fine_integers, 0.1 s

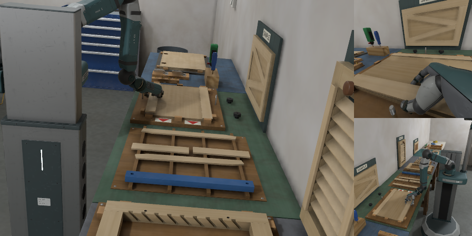R 428 -363 24, 71 -3 -70, -3 -100 1, 28, tips 15 17 124, 15 75 125, 6 45 63. Base. Camera -1383 -408 643, 93 -4 -37, -1 -100 8
42755,-36299,2370,28776,-360,12013,2819,1471,1653,12416,1548,7480,12520,630,4464,6345,0,0,0

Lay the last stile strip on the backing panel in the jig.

42779,-36299,2357,28784,-364,12019,3104,1496,1566,12406,1555,7769,12519,630,4466,6336,0,0,-2
